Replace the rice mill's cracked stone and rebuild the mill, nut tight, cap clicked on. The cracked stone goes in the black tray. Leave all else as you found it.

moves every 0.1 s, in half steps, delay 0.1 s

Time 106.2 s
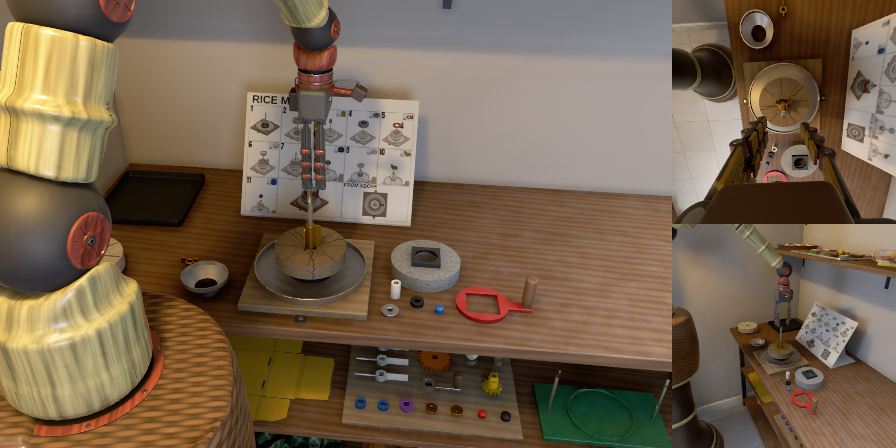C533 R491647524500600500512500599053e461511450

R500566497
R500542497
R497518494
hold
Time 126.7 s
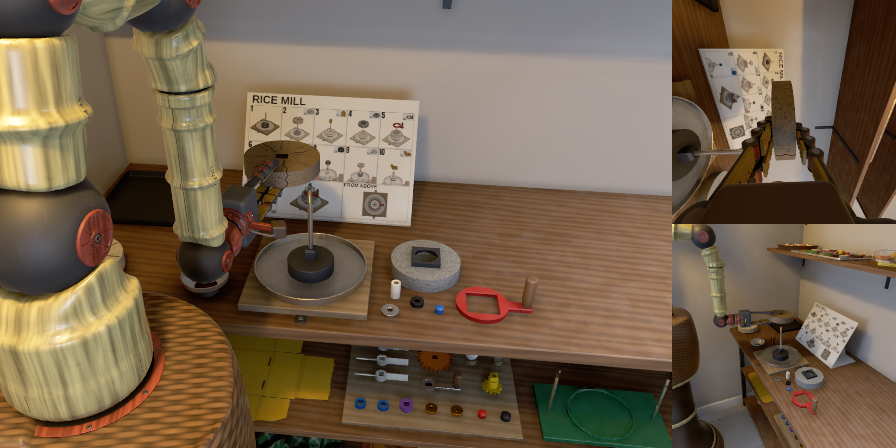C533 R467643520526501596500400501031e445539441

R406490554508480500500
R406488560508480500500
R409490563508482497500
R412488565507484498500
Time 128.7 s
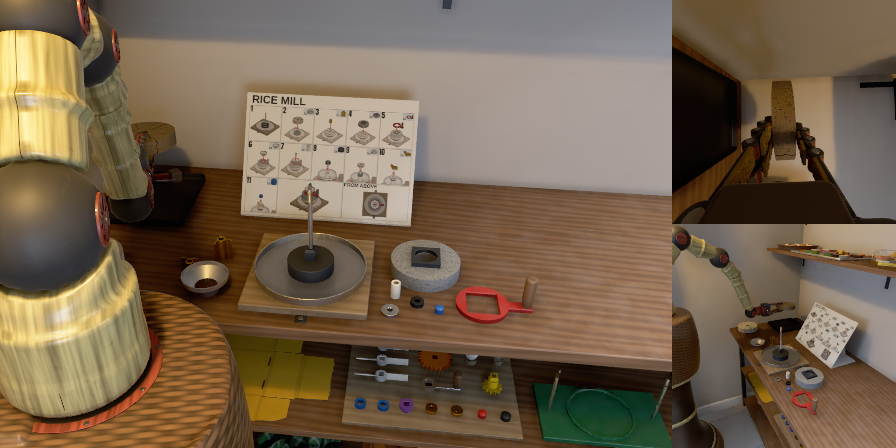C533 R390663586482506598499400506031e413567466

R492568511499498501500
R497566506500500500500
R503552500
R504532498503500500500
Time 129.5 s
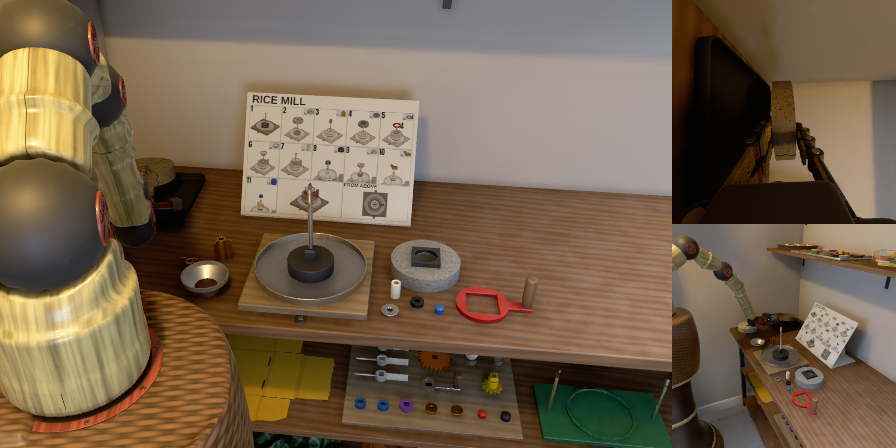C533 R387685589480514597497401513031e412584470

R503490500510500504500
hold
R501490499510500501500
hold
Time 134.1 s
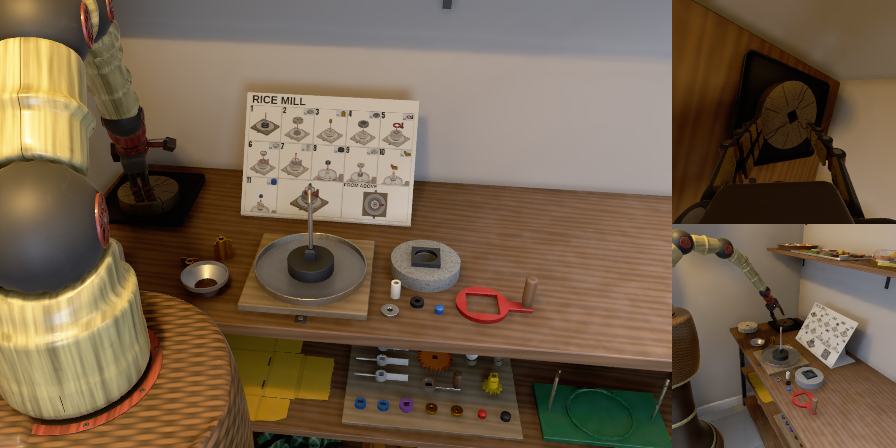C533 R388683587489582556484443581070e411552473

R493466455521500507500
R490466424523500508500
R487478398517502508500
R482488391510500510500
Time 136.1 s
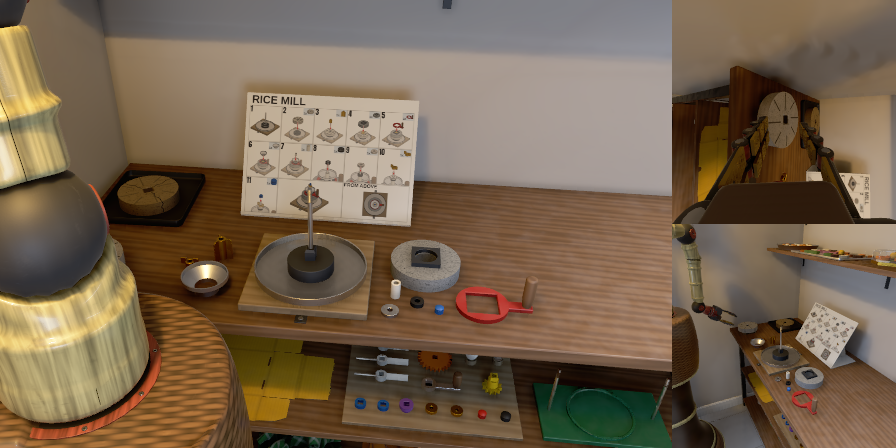C533 R371678494485549586500413550050e383541431

R506502497
hold
hold
hold
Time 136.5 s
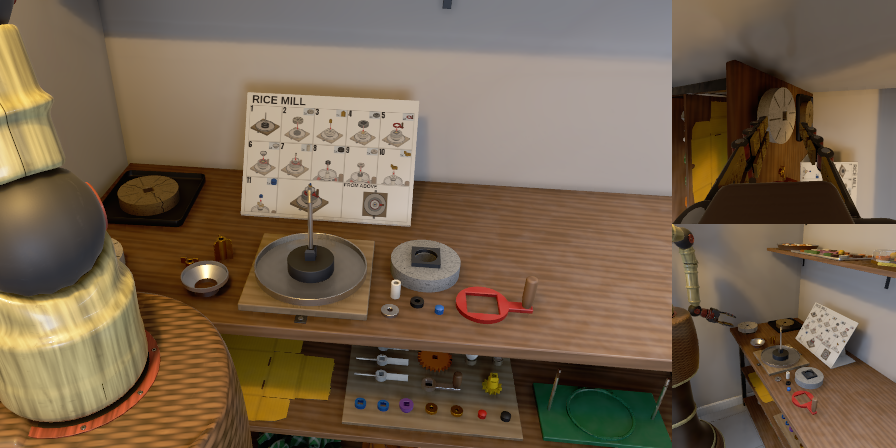C533 R372679493489546588501411546050e381543430

hold
hold
hold
hold
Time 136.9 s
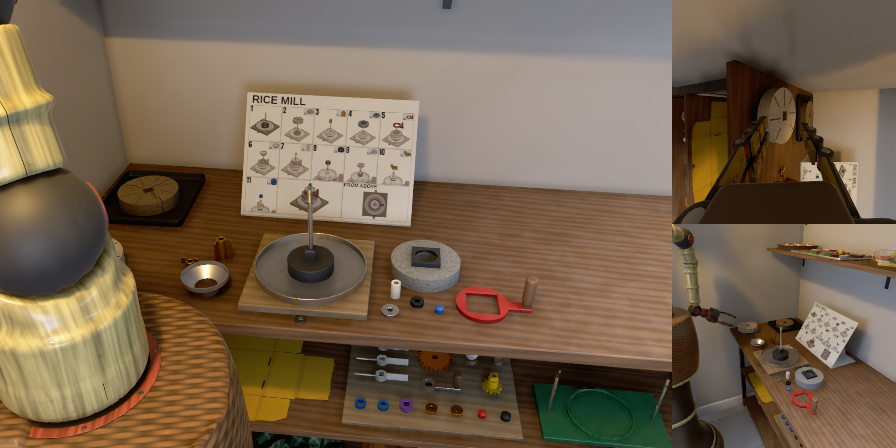C533 R372679493489546588501411547050e381543430

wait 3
R501498499
R501500499
hold
hold
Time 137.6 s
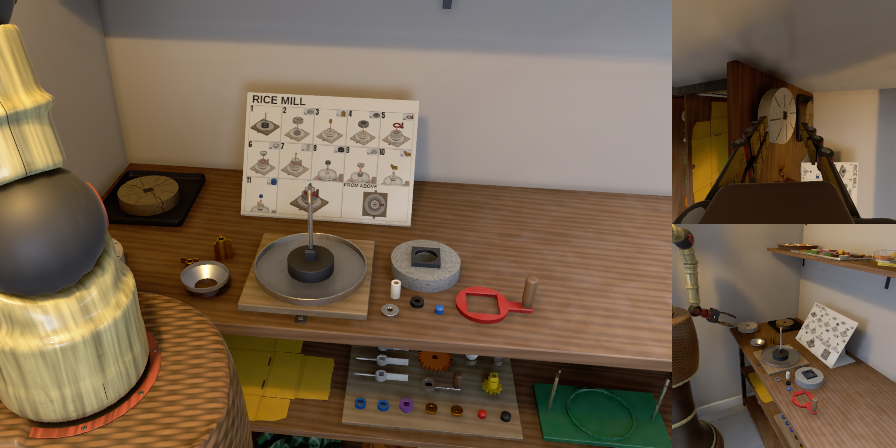C533 R372680493489546588501411547050e381544430

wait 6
R500504500501498501500
R500512503503496503500
R502516504503494503500
R500516506503494503500
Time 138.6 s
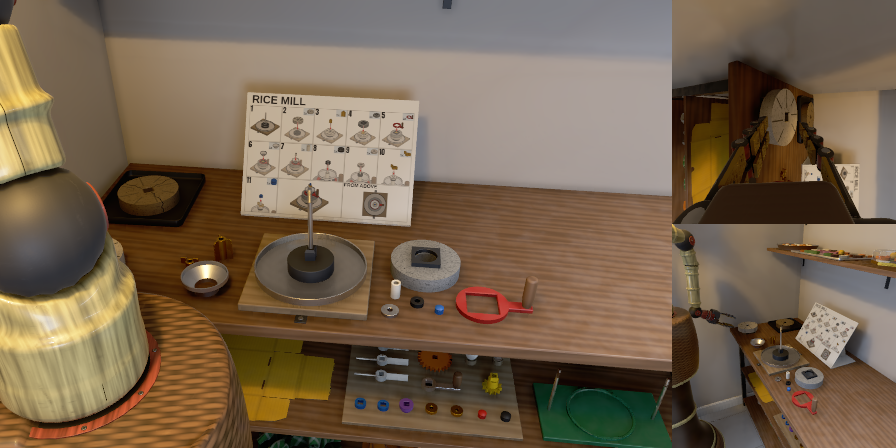C533 R371682494487545588501411546050e381546431

R502528507507506498500
R500540511513518493500
R497542511515522490500
R497534509513520493500
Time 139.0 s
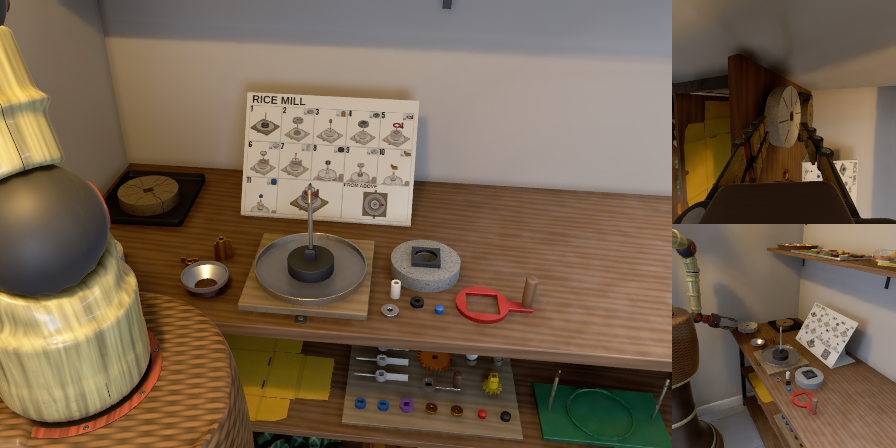C533 R371689496494540592501408540050e377555432

R502524510508514494500
R505518513506508497500
R505512518
R505508521
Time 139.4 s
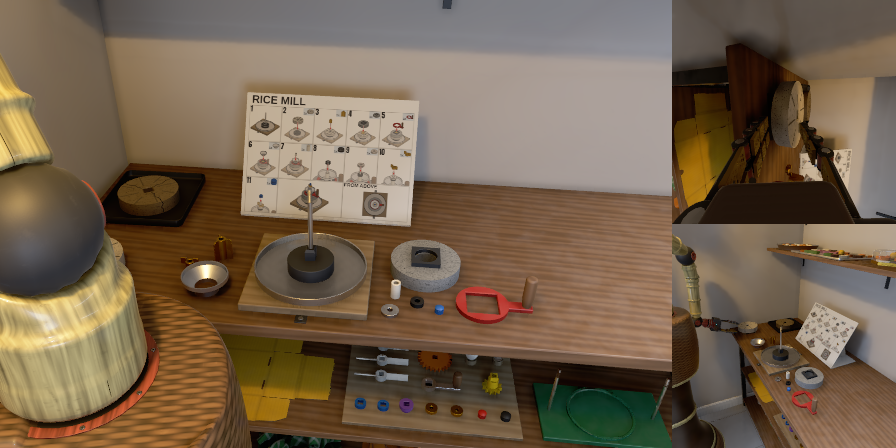C533 R371695500504534594501406534050e371568433

R503504523
R502504521
R502502521
R502500518
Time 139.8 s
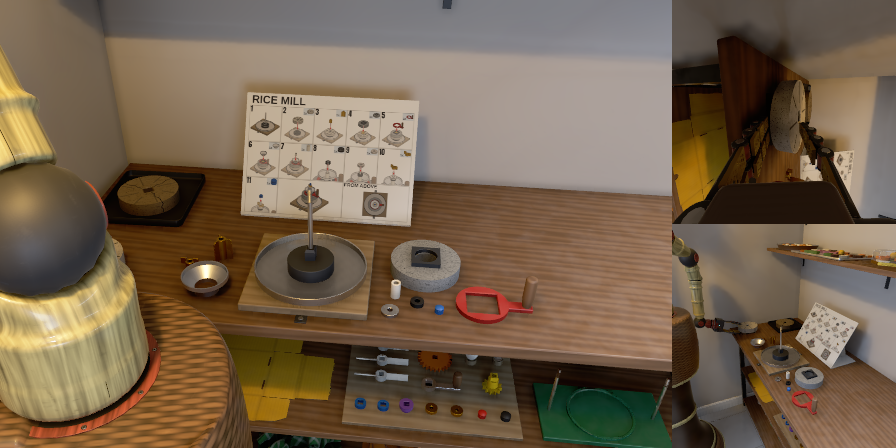C533 R371697505504534594501406534050e372569436

R502498510
hold
R503496497
R501496499500500500460
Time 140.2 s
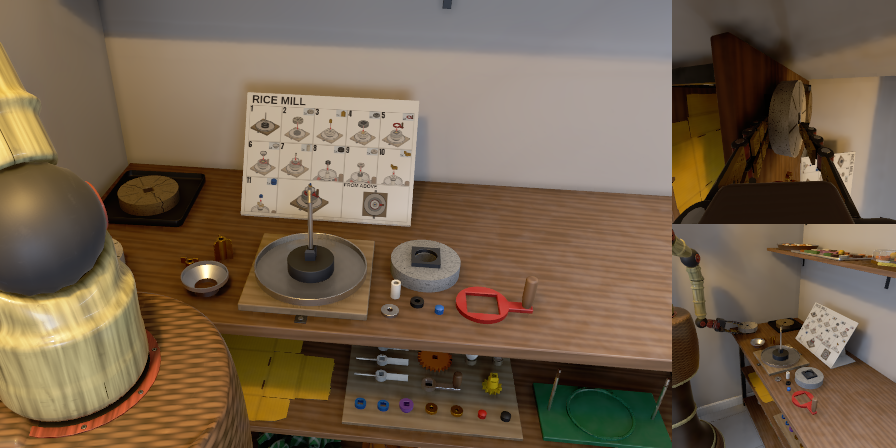C533 R371697506504534594501406534050e373569437

R503496500500500500460
R503496500500500500460
hold
R503496497500500500460
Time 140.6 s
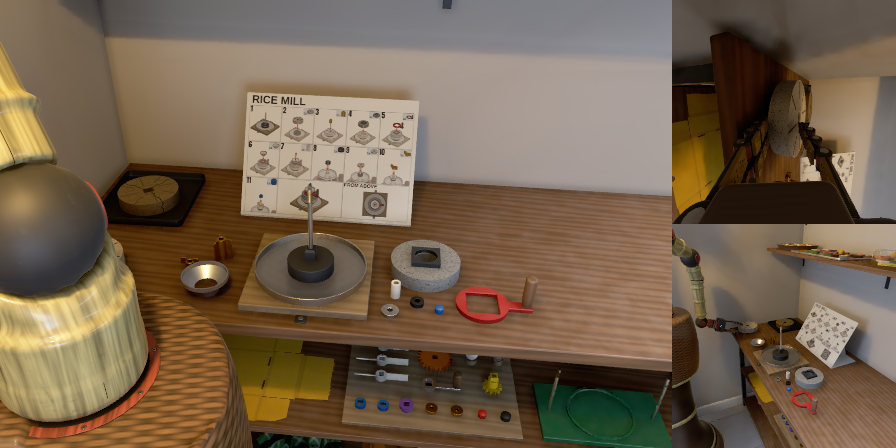C533 R371697506504535594501406535043e373569437

R501494499501500501460
R500492500501500501490
R500494500501500501490
R500494500500500500490
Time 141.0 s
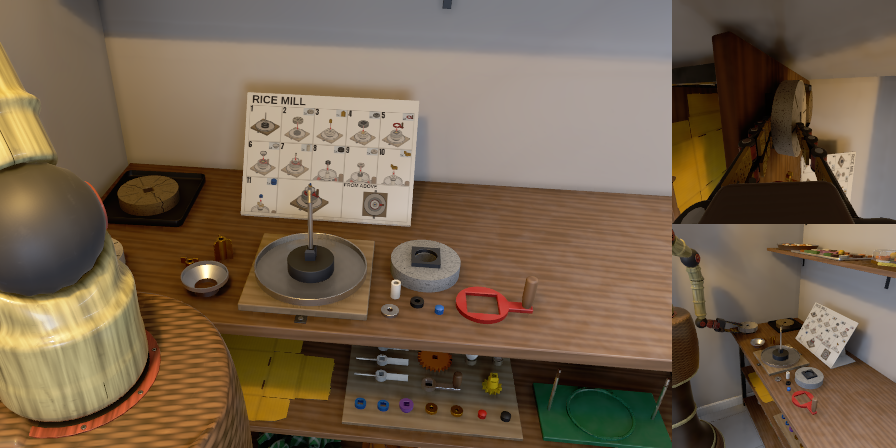C533 R371697506504534594501406534037e373569437

hold
hold
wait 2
R501490496
R501488490
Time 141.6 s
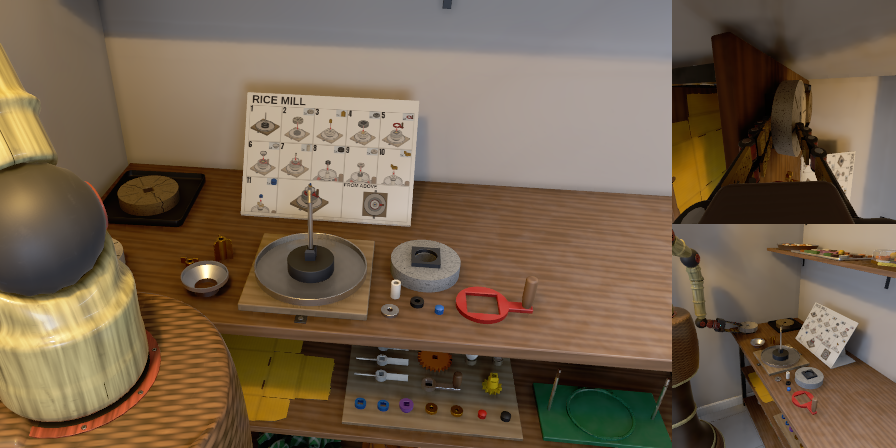C533 R371697506504534594501406534037e373569437

R501490482
R502494474
R502496472
R501496476497500500523
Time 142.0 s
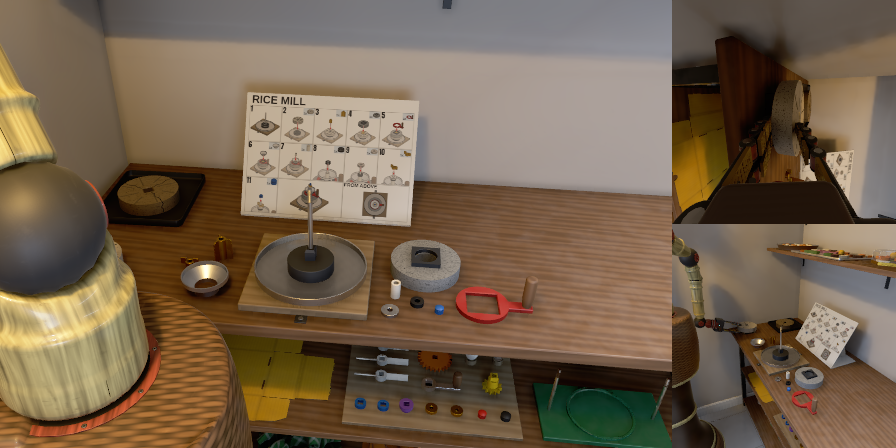C533 R371696503504533594501406533036e372569435

R501496484497500500500
hold
Re517502486
Re517500486
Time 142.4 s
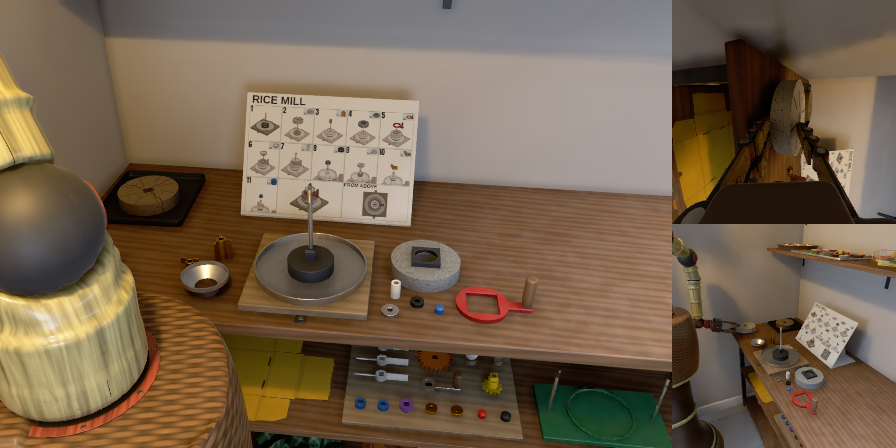C533 R371696501504534594501406534049e371569433

hold
hold
hold
R501500501
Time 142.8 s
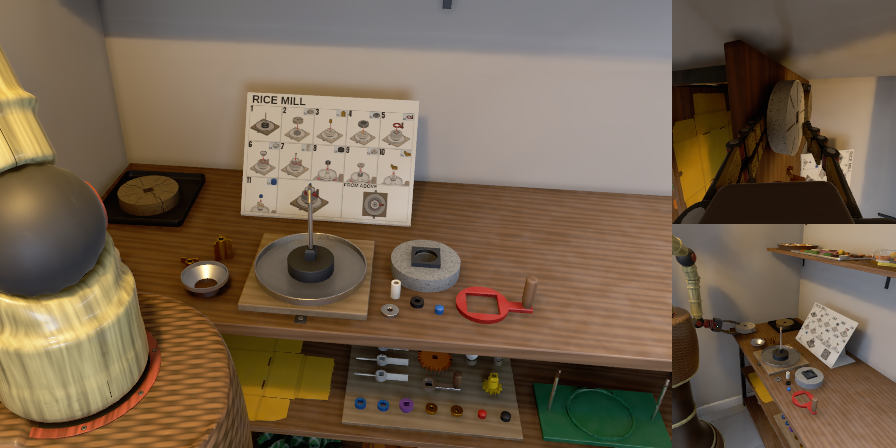C533 R371696501504534594501406534059e372568432

R503500508
R503502514
R505504518
R503504517501500501496
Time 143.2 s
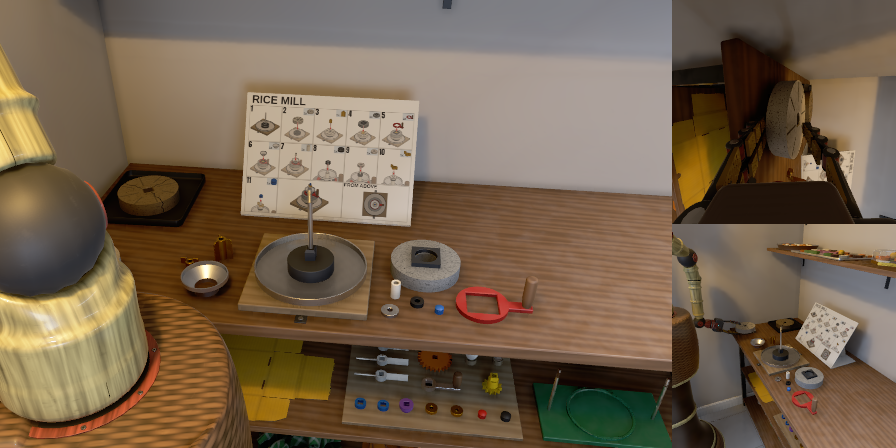C533 R371697504504534594501406534059e373569434

R502502513506500500500
R502496507508500500488
R503490500511500500500
R501480496516500498489
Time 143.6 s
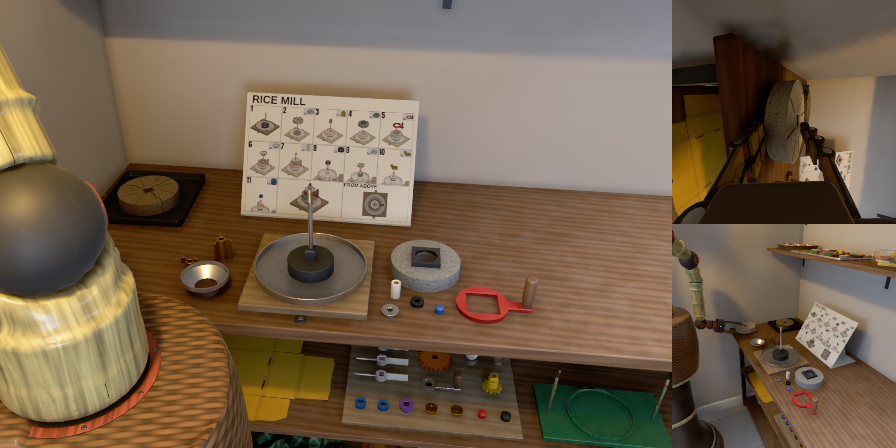C533 R371697506504530595501405530048e373573434

R501474496517500500500
R501474496514500500500
R501482496
hold
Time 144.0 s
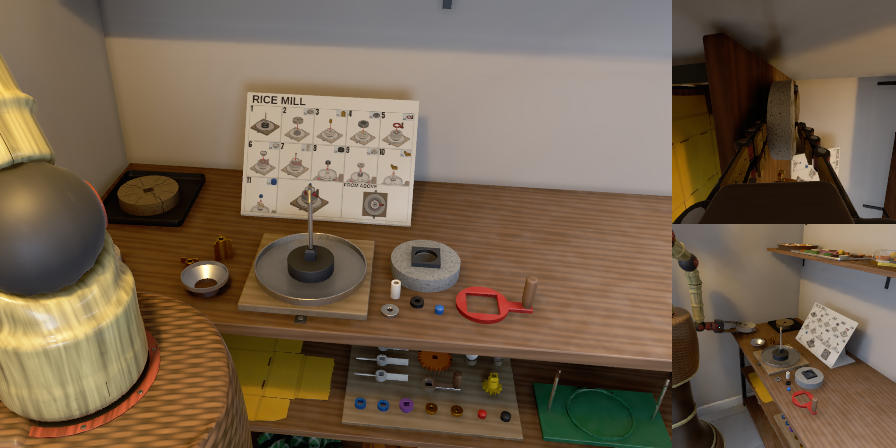C533 R371694505504521598501402521043e373575433

hold
R503492497500500500460
R503492497500500500460
R503494497501500499460
hold
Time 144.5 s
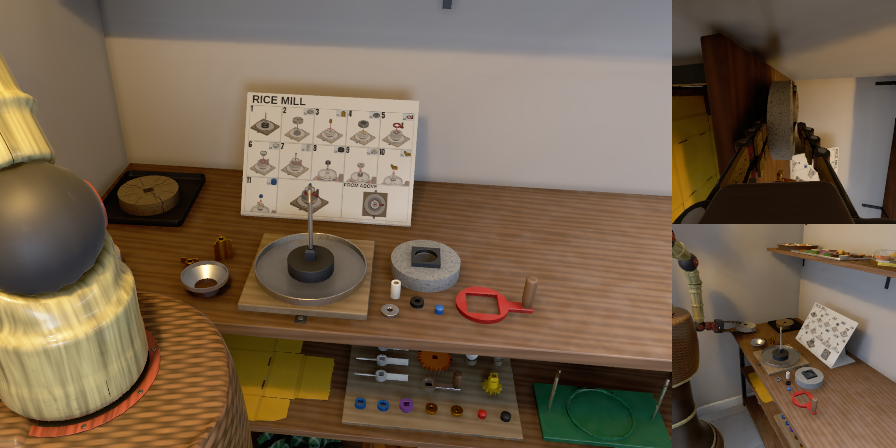C533 R371694505504521598501402521043e373575433

hold
R501492499500500500460
hold
R501494499
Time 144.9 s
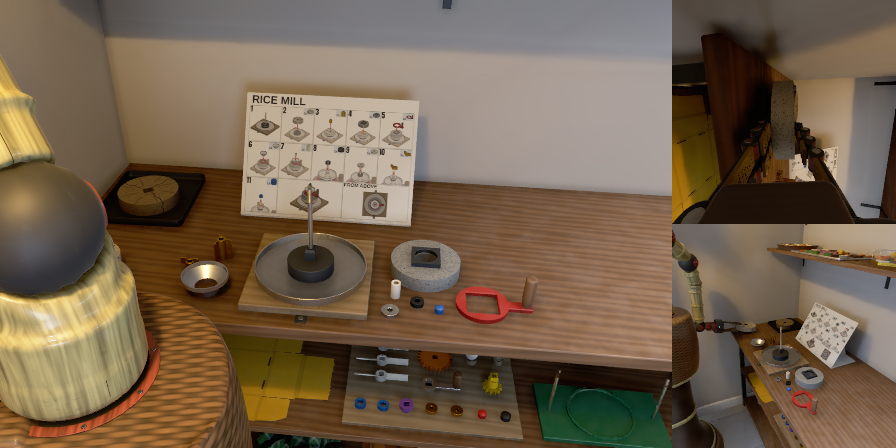C533 R371694505504520598501402520032e373575433

hold
hold
R501488496507500498500
R501480496514500500500
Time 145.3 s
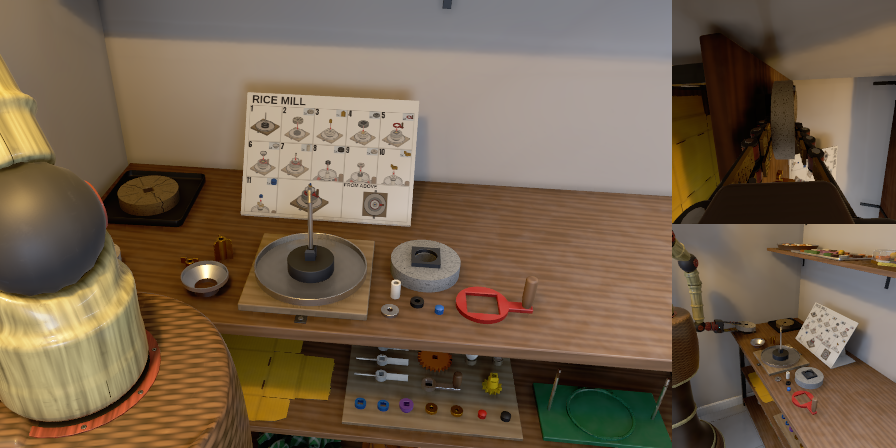C533 R371694505504519598501402519032e372576433

R501474496521500498500
R501466496528500499500
R508456494525500499500e508528491
R517446494517500500500
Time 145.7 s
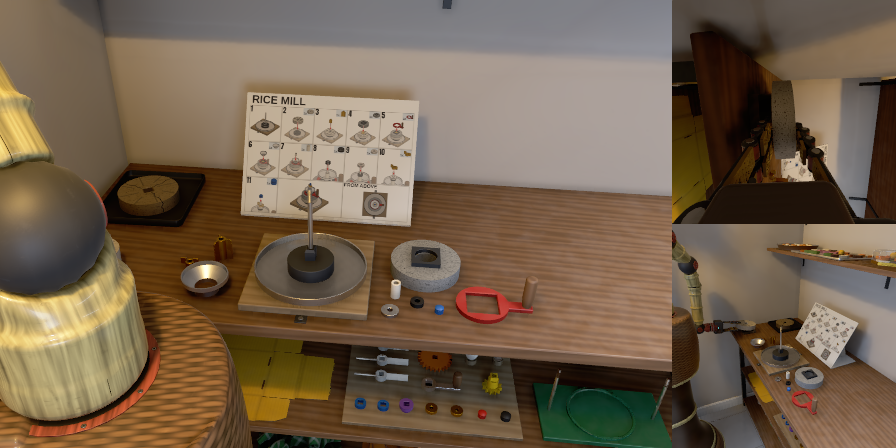C533 R371690504504507600500400507031e373580431

R532426498513500501500
R545406499
R558398500511500500500
R564398500
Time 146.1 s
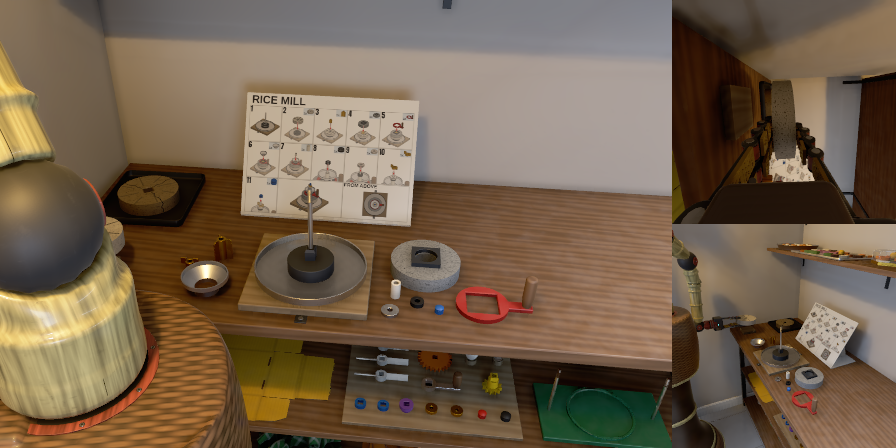C533 R378675504503505600500400505031e380565432

R574406501513502501500
R578412503
R585420504511504500500
R589426502
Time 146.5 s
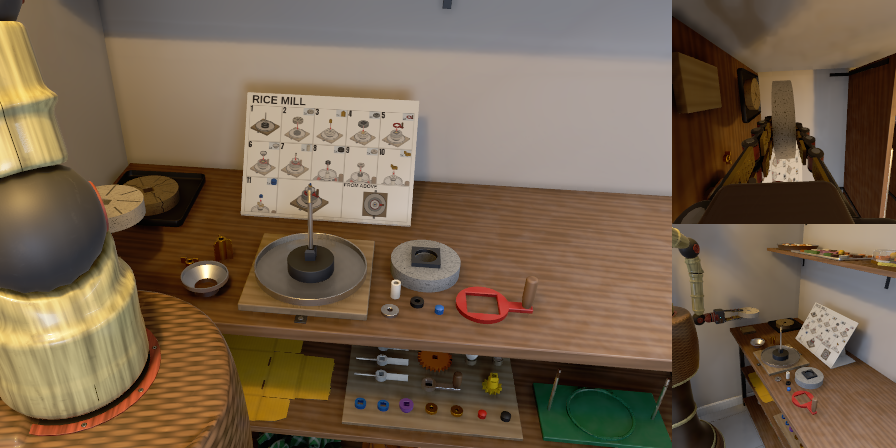C533 R393658504502503600500400503031e394550435

R596434504511502500500
R602442504
R606452505
R608460503
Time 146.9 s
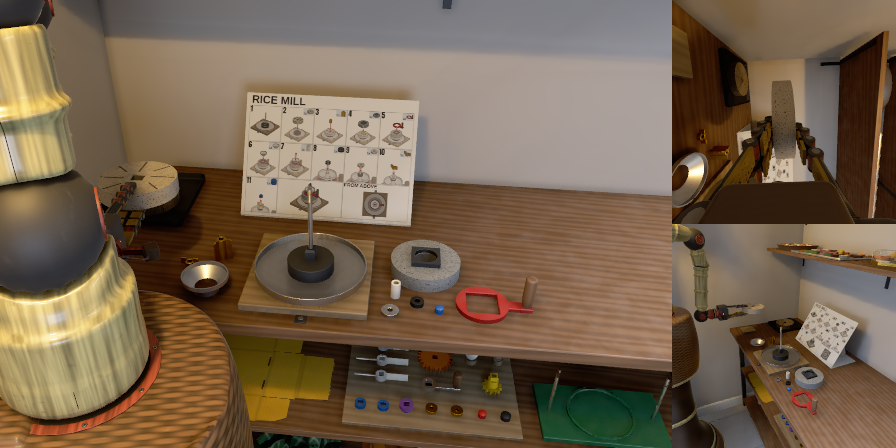C533 R414647504501502600500400502031e415540439

R609468505
R610474503510504501500
R612482505
R613488503508504500500
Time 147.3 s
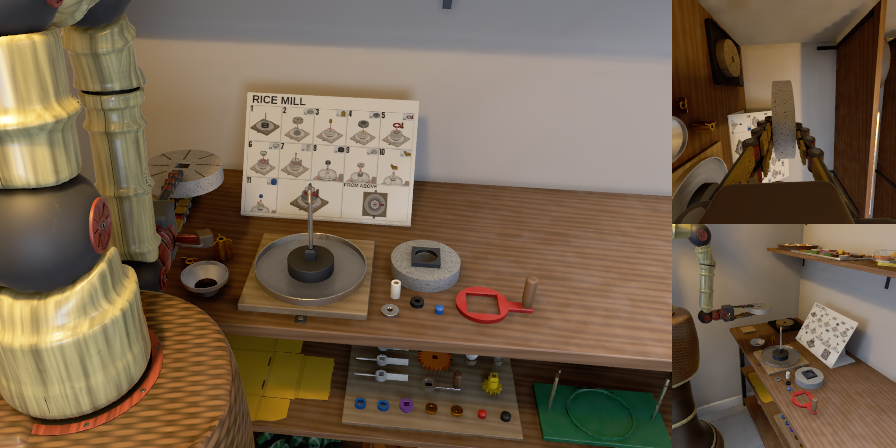C533 R436642505501501600500400501031e439537439

R613490503
R613490503
R612490505
R609490505
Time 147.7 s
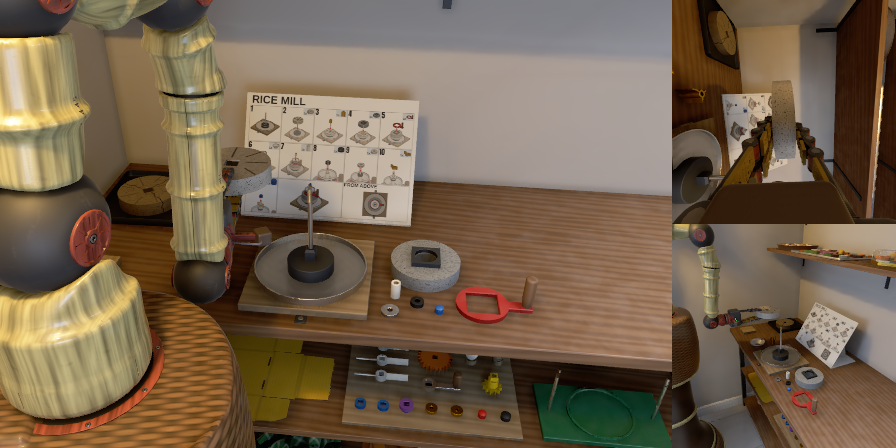C533 R460642506501501600500400501031e461537434

R606492505
R600494502
R584496503508502500500
R565498501
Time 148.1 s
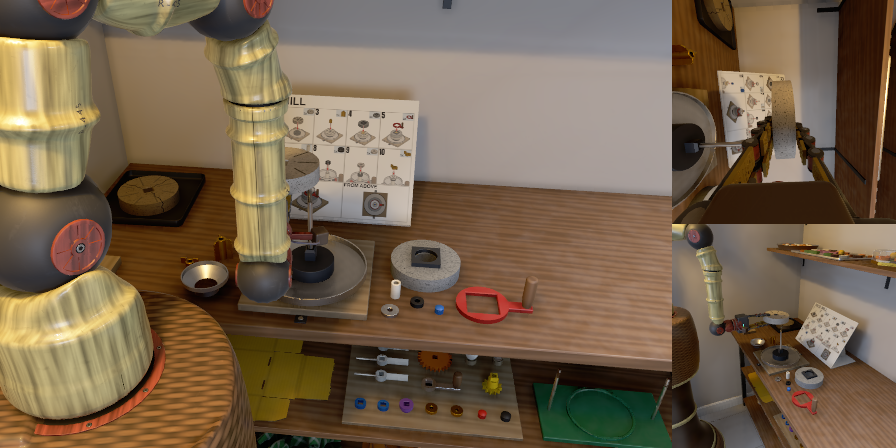C533 R482642508501501600500400501031e475539428

R544506501
R528508499
R511504497
R503494497
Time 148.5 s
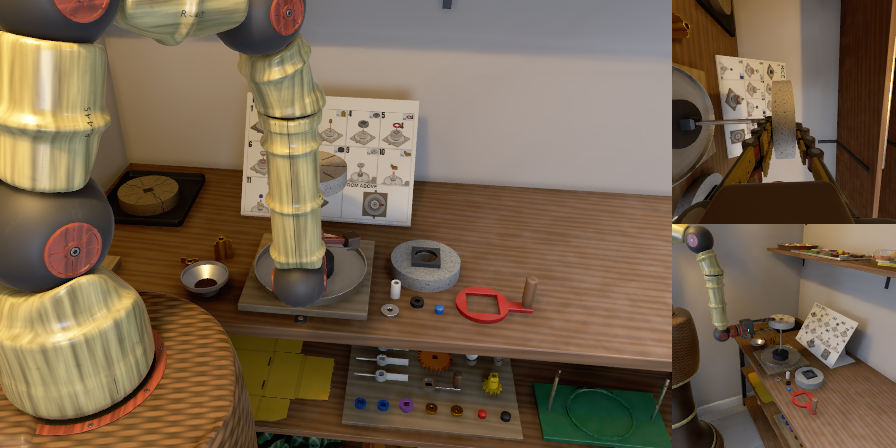C533 R491646508502500600500400500031e479542427

hold
hold
R499490499508500500500
R499492499511500500500
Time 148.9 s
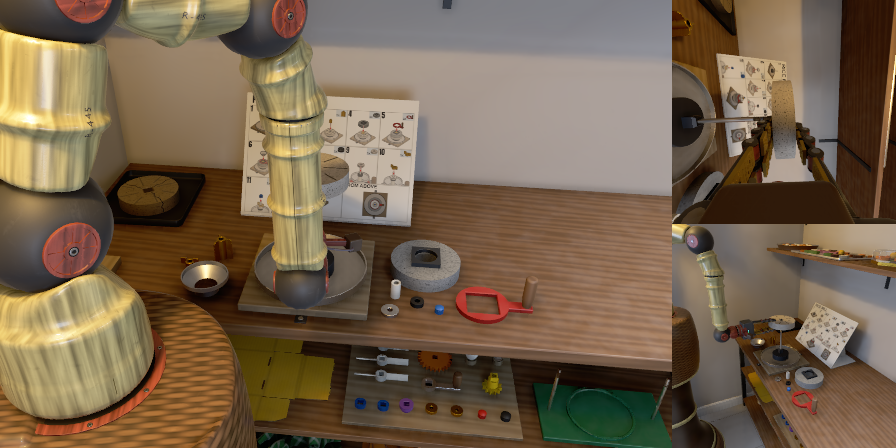C533 R491646508502500600500400500031e479542427

hold
hold
R500488497508500500500
hold
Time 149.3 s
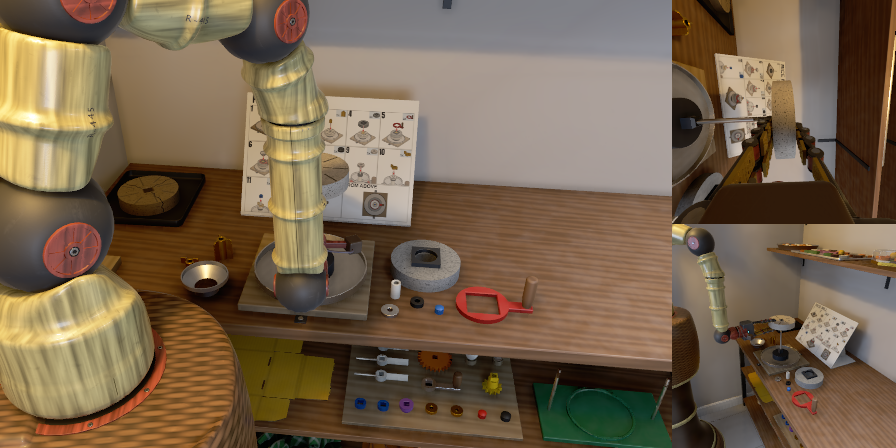C533 R491646508502499600500400499031e480543428

hold
hold
hold
R499490499508500500500
R496498499
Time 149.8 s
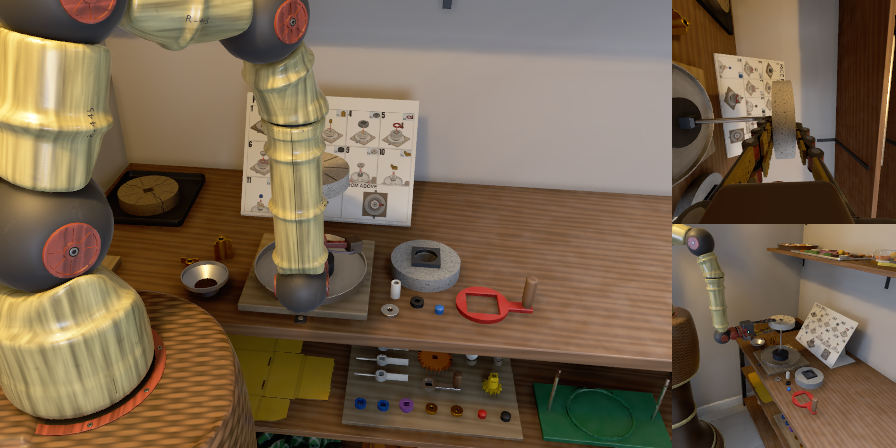C533 R491646508502498600500400498031e480544428

R494510497508500500500
R493524496
R496530496
R498538496
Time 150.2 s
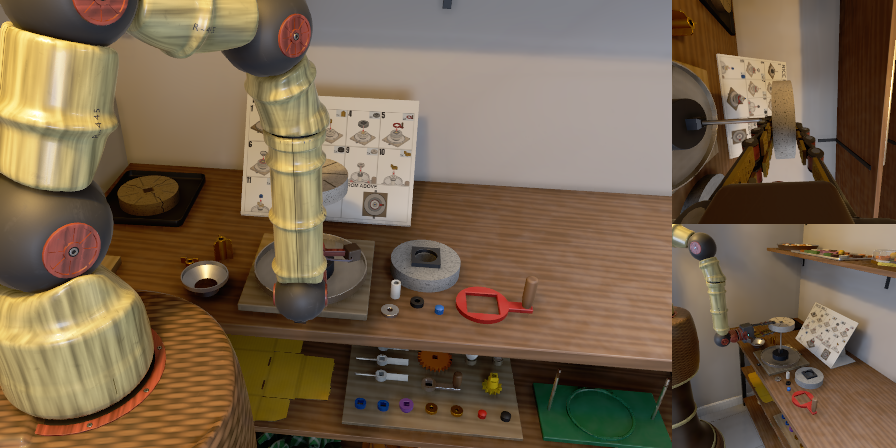C533 R491650508502497600500400497031e481548429

R498546496
R498556496
R497564497
R497568497
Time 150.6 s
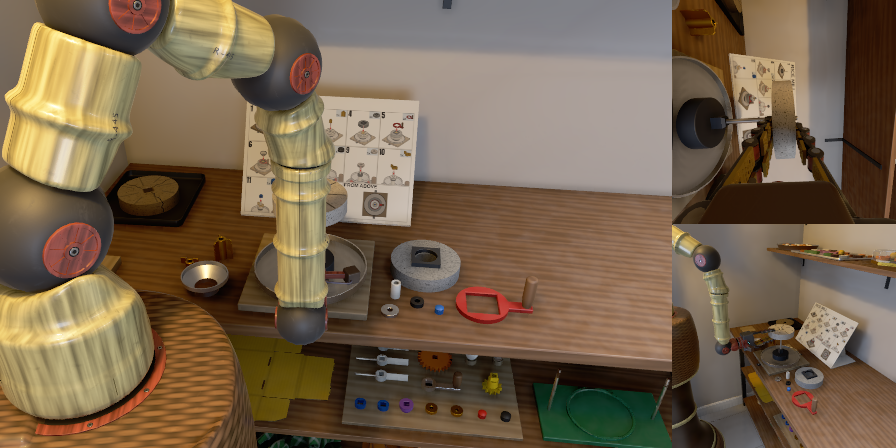C533 R491665508502497600500400497031e484563432

R497568497
R498560496
R498546496
R498532496
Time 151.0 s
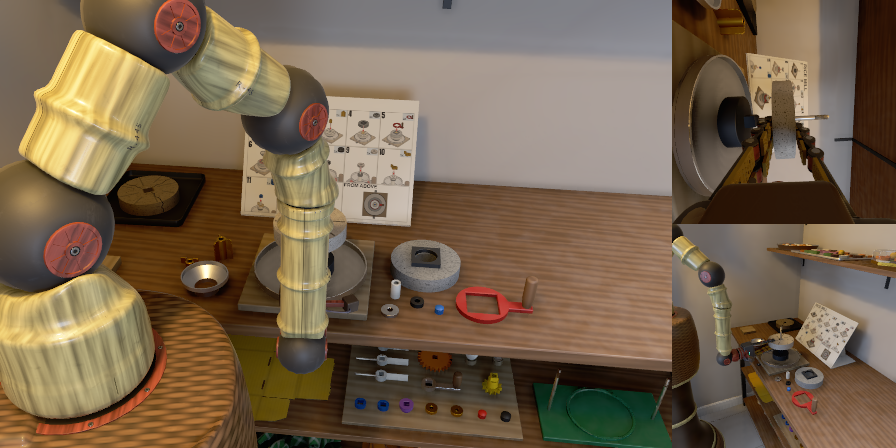C533 R491679508502497600500400497031e485577434

R497520497
R499514499
R499512499
R499508499506500500500
